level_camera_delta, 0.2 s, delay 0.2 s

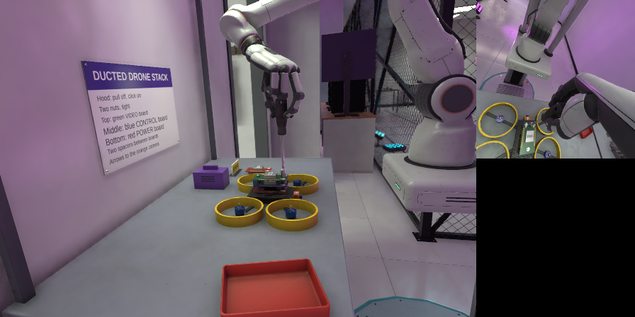R 120 76 817, -1 100 -1, 75 0 -66, 28, tips 22 42 176, 34 89 178, 9 92 178, -14 57 90, -30 56 81. Base. Camera 1215, -2 25 97, 100 8 0

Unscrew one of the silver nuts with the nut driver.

R500500498501417500484t501514497i499492498m500494498r499501493l500502495 B500500500
